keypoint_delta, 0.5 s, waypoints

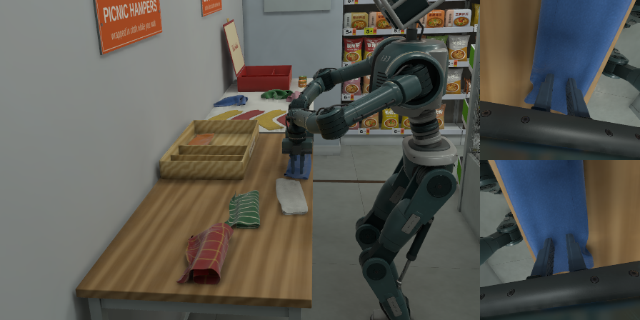R 211 691 1939, 0 100 -1, -99 0 14, 20. L 187 691 1794, 0 100 0, 99 0 -14, 20. Base. Camera 706, -1 34 94, 100 4 0

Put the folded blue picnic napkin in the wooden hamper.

R528502496502500500502500500 L531501495502500501502500501 B500500500
